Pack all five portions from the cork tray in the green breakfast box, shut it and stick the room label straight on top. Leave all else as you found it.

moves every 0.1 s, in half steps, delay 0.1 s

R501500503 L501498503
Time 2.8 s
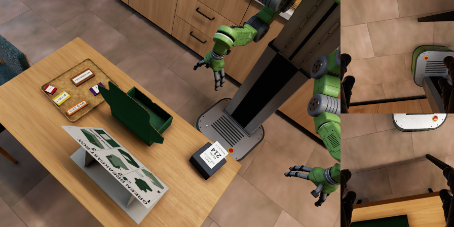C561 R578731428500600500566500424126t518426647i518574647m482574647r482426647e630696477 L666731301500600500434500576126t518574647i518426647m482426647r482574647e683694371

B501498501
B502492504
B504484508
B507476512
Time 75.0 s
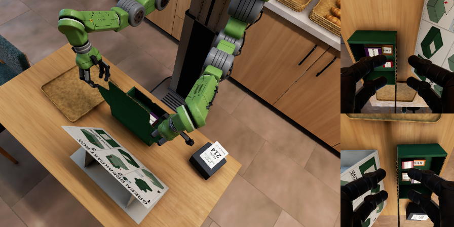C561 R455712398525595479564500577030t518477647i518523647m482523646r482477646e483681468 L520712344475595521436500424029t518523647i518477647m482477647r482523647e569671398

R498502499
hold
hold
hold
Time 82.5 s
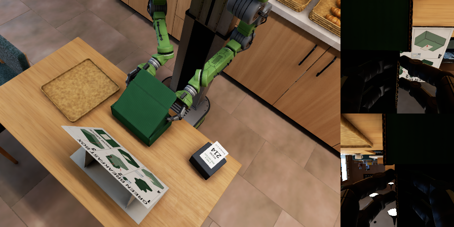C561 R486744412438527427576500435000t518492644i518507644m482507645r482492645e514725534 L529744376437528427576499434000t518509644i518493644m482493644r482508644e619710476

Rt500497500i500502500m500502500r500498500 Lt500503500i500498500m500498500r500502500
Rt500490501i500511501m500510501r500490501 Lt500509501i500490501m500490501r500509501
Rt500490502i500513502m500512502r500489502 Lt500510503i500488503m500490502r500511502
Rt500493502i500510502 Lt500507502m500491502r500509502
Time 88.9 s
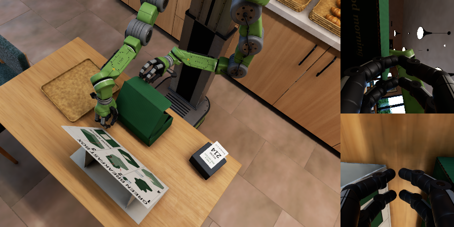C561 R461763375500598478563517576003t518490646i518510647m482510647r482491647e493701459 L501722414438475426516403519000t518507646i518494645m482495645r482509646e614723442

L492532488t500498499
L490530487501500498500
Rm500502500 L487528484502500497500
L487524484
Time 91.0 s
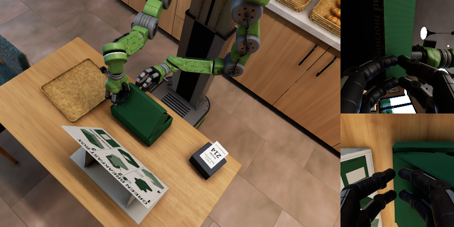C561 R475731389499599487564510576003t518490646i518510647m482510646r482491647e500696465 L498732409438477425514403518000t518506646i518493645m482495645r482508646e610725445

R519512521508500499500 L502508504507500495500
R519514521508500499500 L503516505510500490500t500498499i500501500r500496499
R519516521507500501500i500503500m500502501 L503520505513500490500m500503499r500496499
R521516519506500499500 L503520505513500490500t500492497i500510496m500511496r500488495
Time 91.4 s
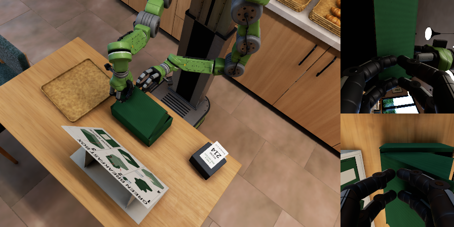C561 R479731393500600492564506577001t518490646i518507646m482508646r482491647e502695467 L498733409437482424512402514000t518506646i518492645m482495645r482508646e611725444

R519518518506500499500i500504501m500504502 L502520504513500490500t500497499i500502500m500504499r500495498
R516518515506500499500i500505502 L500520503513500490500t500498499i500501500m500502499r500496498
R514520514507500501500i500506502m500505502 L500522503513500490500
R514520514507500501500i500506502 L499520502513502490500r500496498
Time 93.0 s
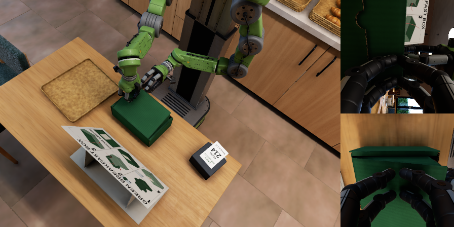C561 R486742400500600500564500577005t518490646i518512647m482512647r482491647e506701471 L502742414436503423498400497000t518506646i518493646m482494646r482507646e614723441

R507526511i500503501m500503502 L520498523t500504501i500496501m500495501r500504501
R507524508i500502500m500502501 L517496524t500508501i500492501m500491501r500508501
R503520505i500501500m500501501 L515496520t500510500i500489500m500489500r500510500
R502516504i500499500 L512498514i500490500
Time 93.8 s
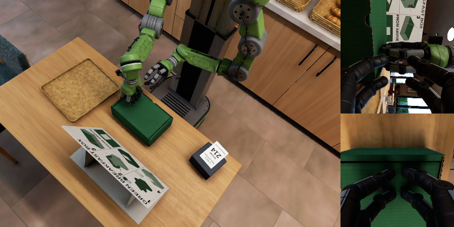C561 R488749402500600500564500577007t518490646i518513648m482512648r482491647e507705474 L508742421436503423498400497027t518521646i518478647m482478647r482521646e615722437

Ri500497499 L500500500
Rm500499500
hold
Rm500498500
Rm500498499 L500500500
Rm500497499
hold
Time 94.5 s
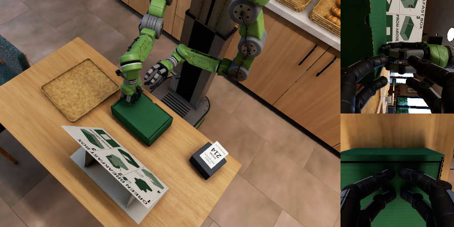C561 R488749402500600500564500577003t518490646i518510646m482512647r482491647e507705474 L507742421436503423498400497028t518522646i518478647m482478647r482522646e615722437

Rr500499500
hold
R496484502t500495501i500503500m500504500r500494500 L509498495501500498500
R488448503m500505500r500494500 L525494482502500497500
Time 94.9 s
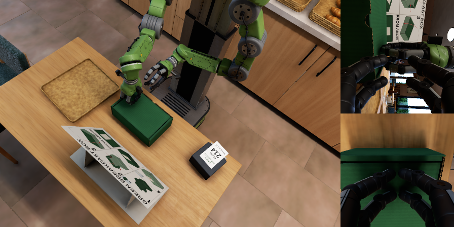C561 R488750402500600500564500577003t518491646i518510646m482509646r482491646e507705474 L508742420436504423498400497028t518522646i518478647m482478647r482522646e615722437

R475422506t500497500i500503500m500504500r500496500 L535492472505500497500
R465426515r500499500e484448500 L541492468507500495500e525490497
R450442527e483444512 L539492470505500497500e549480496
R438456540 L539492470505500497500
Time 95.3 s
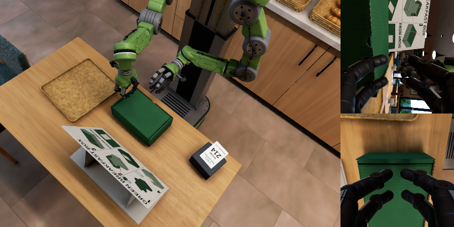C561 R481735404500600500564500577010t518487646i518513646m482513646r482486646e505697473 L515741414436509423494400493028t518522646i518478647m482478647r482522646e623719435

R430462546e480454525 L539492470504500495500e526488503
R429466548 L538492469504500495500
R429466548 L539492467507500495500
R429466548 L541492468507500495500
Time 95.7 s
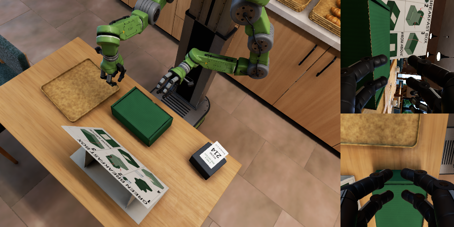C561 R468728412500600500564500577010t518487646i518513646m482513647r482486646e501688479 L522739408437513424491401490028t518522646i518478647m482478647r482522646e635715436

R446476539 L530494478
R475488518 L515496491
hold
hold
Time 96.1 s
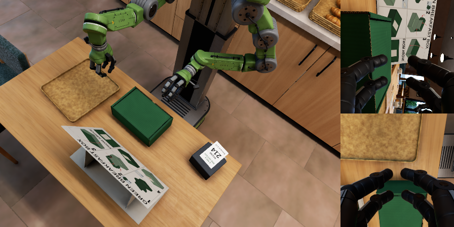C561 R457723420500600500564500577010t518487646i518513646m482513647r482486646e497684481 L528738403437517424489401487028t518522646i518478647m482478647r482522646e643710442

R502500501500500500500 L500500500
Le496490499
hold
R500498503
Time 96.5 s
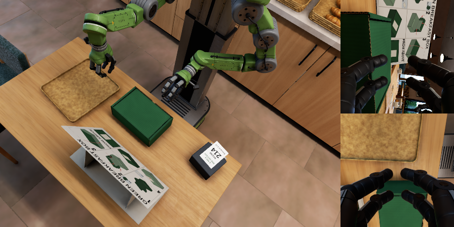C561 R457723420500600500564500577010t518487646i518513646m482513647r482486646e497684481 L528739402437517424489401487028t518522646i518478647m482478647r482522646e642710443

hold
B499502499
B497507498
B494515496
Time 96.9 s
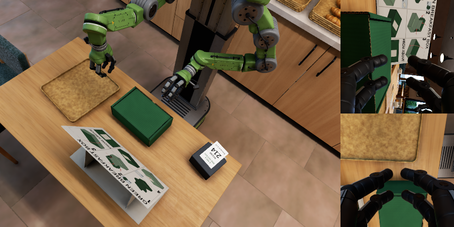C561 R457723420500600500564500577010t518487646i518513646m482513647r482486646e497683481 L528739402437517424489401487028t518522646i518478647m482478647r482522646e643710442

B491524495
B487532493
B484539491
B482546489
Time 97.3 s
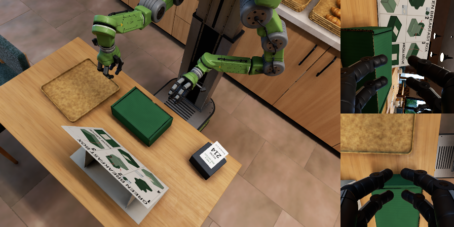C561 R467723418500600500565500576010t518487646i518513646m482513647r482486646e507683479 L538739399435517426489401487028t518522646i518478647m482478647r482522646e652710438

B480551488
B478555487
B477558486
B476561485
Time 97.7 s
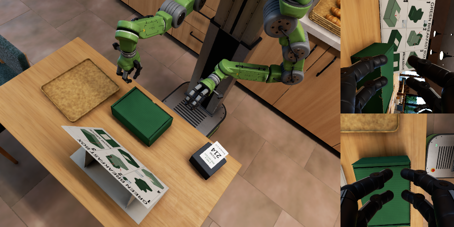C561 R488723414500600500568500573010t518487646i518513646m482513647r482486646e529684473 L558739392433517428488401488028t518522646i518478647m482478647r482522646e672710427

B476563485
B475564485
B475563486
B476560486
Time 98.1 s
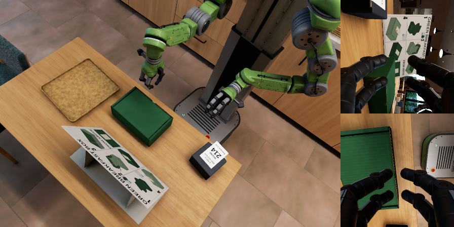C561 R513723407500600500571500570010t518487646i518513646m482513647r482486646e555684465 L582739383429517431488401488028t518522646i518478647m482478647r482522646e696710413

B478557486
B479553487
B481548489
B483543490
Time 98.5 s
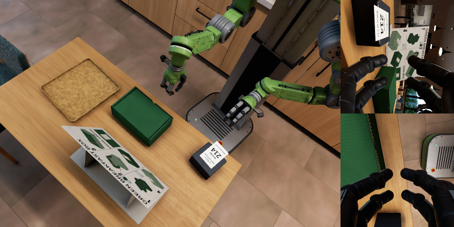C561 R534723401500600500574500567010t518487646i518513646m482513647r482486646e580684457 L603739373427517434488401488028t518522646i518478647m482478647r482522646e719710399

B486536491
B489528493
B492521495
B495513497
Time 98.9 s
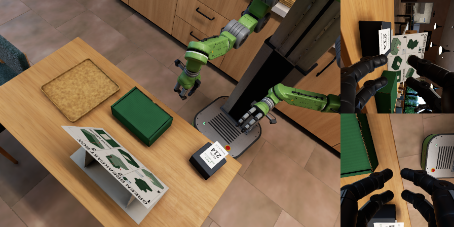C561 R547723396500600500576500565010t518487646i518513646m482513647r482486646e595684451 L615739367425517436487401489028t518522646i518478647m482478647r482522646e732710389

hold
hold
L495502502 B500500500
L484522487498500504500t500497499i500504499m500504499r500496499
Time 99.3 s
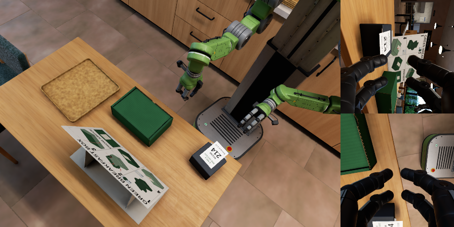C561 R548723396500600500576500565010t518487646i518513646m482513647r482486646e599684450 L616739367425517436487401489028t518522646i518478647m482478647r482522646e735710387

L473544469495500504500t500486495i500519493m500520493r500481493
L467554464494500506500t500498499i500503499m500503499r500497499
L465554465494500506500t500488496i500517493m500517493r500483494
L461550463495500504500t500506503i500492504m500492504r500508504
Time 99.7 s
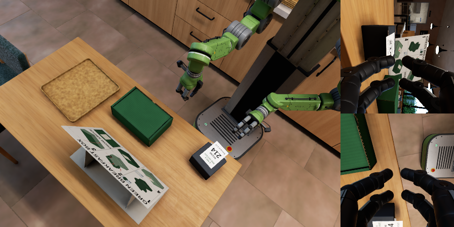C561 R549723396500600500576500565010t518487646i518513646m482513647r482486646e599683450 L610748360424512436491401492011t518515644i518488643m482488643r482512643e731715398

L460542464498502504500
L463526468499502502500r500511504
L468510471m500495501
L473502474
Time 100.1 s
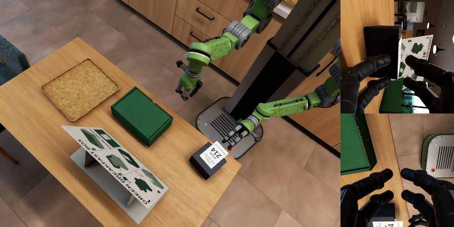C561 R548723396500600500576500565010t518487646i518513646m482513647r482486646e599684450 L601755352424509436494400494020t518519646i518482647m482482647r482518646e720721406

L476498478i500499500
L478498481
L483500486
L490498492
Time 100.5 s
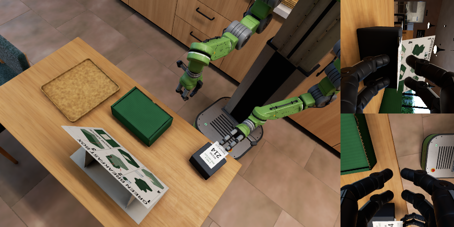C561 R548723396500600500576500565010t518487646i518513646m482513647r482486646e599684450 L595756348424509436493400494022t518519647i518481647m482481646r482519646e713723407

hold
hold
Lt500497500i500503500m500502500r500498500
Lt500495500i500505500m500505500r500495500
Lt500495500i500505500
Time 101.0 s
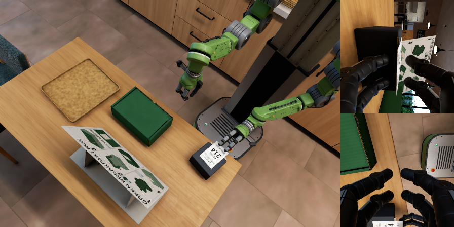C561 R548723396500600500576500565010t518487646i518513646m482513647r482486646e599684450 L595755347424509436493400494020t518518647i518482647m482482646r482518646e712724408

Lt500495500i500506500m500505500r500495500
Lt500495500i500506500m500505500r500495500
Lt500495500i500506500m500505500r500495500
Lt500495500i500506500m500505500r500495500
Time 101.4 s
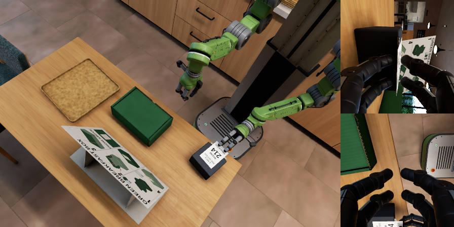C561 R548723396500600500576500565010t518487646i518513646m482513647r482486646e599684450 L594756347424509436493400494006t518511647i518489647m482488647r482512647e712724408

Lt500495500i500506500m500505500r500495500
Lt500495500m500505500r500495500
Lt500499500i500502499m500501500r500499500
Lt500487493i500521489m500518490r500481490
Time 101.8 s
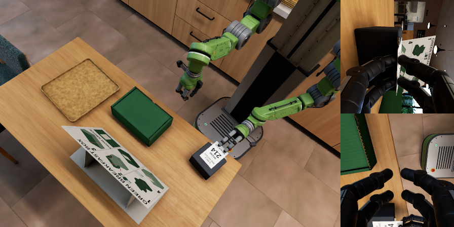C561 R548723396500600500576500565010t518487646i518513646m482513647r482486646e599684450 L595755347424509436493400494000t518507647i518493648m482493647r482508647e712724407

Lt500475483i500537473m500534475r500465475
Lt500467476i500545461m500543463r500457463
Lm500542465r500458464
Lt500469477m500541466r500459465
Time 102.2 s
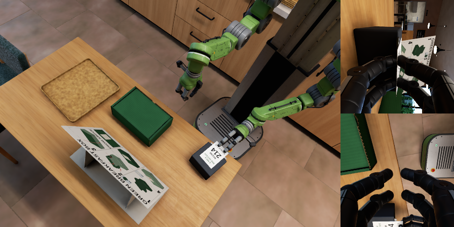C561 R548723396500600500576500565010t518487646i518513646m482513647r482486646e599684450 L594755347424509436493400494000t518505645i518495646m482495645r482505645e712724407

L503494504r500459466
L503484504t500470478
L503474504
L504466502
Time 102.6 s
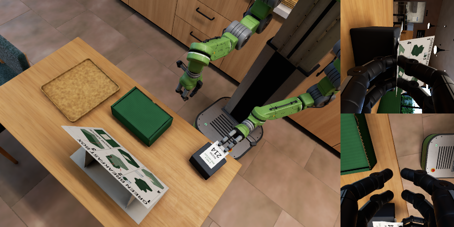C561 R548723396500600500576500565010t518487646i518513646m482513647r482486646e599684450 L594753347424509436493400494000t518504645i518495646m482495645r482505645e712723407

L502456501
L504448505
L505444516
L503444531501500498500
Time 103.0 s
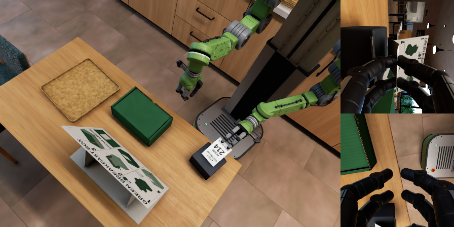C561 R548723396500600500576500565010t518487646i518513646m482513647r482486646e599683450 L595745347424509436493400494000t518504645i518495646m482495645r482505645e715722408

L495452550504500497500
L483466568506500494500
L475478582508500490500
L472484589508500489500
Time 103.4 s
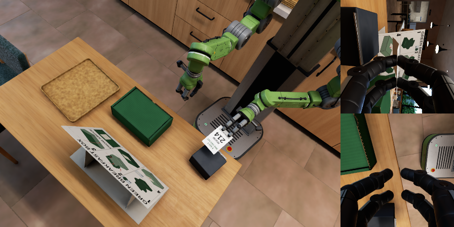C561 R548723396500600500576500565010t518487646i518513646m482513647r482486646e599684450 L594735357424513436490401491000t518504645i518495646m482495645r482505645e718719402

L468486592508500489500
L468486592510502490500
L477488572508502493500
L491494534
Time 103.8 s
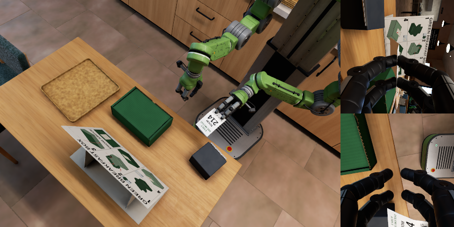C561 R548723396500600500576500565010t518487646i518513646m482513647r482486646e599684450 L586732379425525438481403484000t518504645i518495646m482495645r482505645e708721394

L498496508501500498500
hold
hold
hold
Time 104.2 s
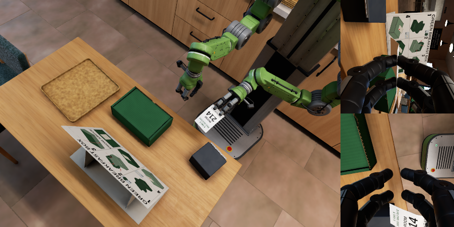C561 R548723396500600500576500565010t518487646i518513646m482513647r482486646e599684450 L586732381426526438480404483000t518504645i518495646m482495645r482505645e704721394

hold
hold
B502495501
B507487503
B512478506
